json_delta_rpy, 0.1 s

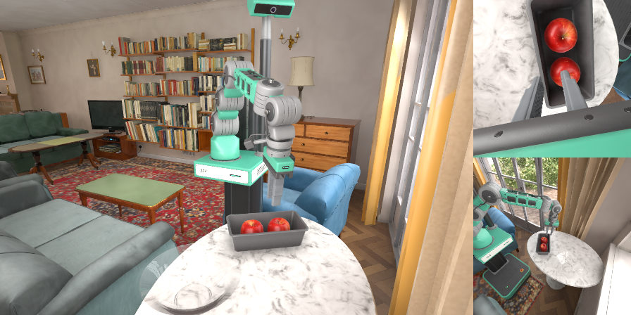R 465 372 980, -13 -9 -99, -78 -60 16, 28. Camera 1129 562 1303, -87 -41 -28, -42 91 0

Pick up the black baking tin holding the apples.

{"arm": {"position": {"x": 4.3, "y": 0.7, "z": -9.9}, "rotation": {"roll": -0.1, "pitch": -0.2, "yaw": -0.9}}}
